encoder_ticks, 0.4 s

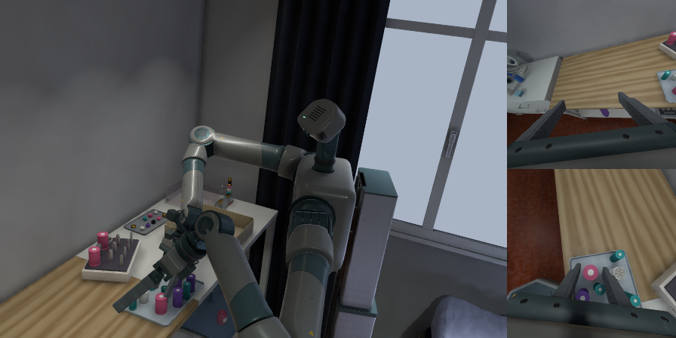R joints 96 9 -121 114 55 -45 -115, 523 105 95, 25 38 -89, 84 -54 0, 52. L joints -6 76 39 141 -109 94 29, 469 491 371, 67 11 -73, -8 -97 -22, 128. Torso joints 734. Base. Camera 139 1345 1059, 9 -93 -36, -99 -14 10
3146,2155,666,3344,2669,1541,744,52,1976,2911,2486,3656,804,3121,2379,128,734,0,0,2048

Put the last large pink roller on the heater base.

3121,2146,654,3321,2654,1545,742,52,1976,2911,2485,3655,803,3121,2379,128,734,0,0,2048
